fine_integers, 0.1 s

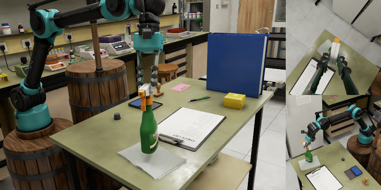R 162 737 255, 31 14 -94, 41 -91 0, 23. Camera 696 1206 494, -69 -63 -35, -66 75 -6
16190,73694,25465,-29585,-6274,-5210,2325

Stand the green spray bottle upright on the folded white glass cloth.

16187,73666,23933,-29572,-6264,-5233,0
